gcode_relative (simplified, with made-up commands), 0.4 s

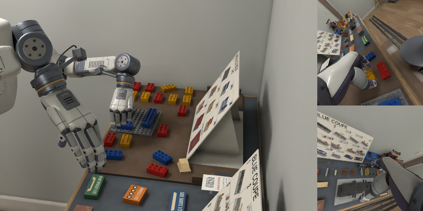R 621 -65 1224, 0 0 -100, 100 0 0, 96, tips 15 -12 123, 21 106 124, 4 106 125, -13 107 122, -28 104 102. L 245 426 934, 0 0 -100, -50 87 0, 27, tips 15 -18 125, 15 -76 125, 6 -44 74, -10 -41 66, -22 -39 59. Base. Camera 1239 -588 1742, -56 70 -45, 77 63 2

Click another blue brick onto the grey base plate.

T2 G91 G1 X37.6 Y-67.5 Z-1.5 A0.0 B-0.3 C3.4 S27.4
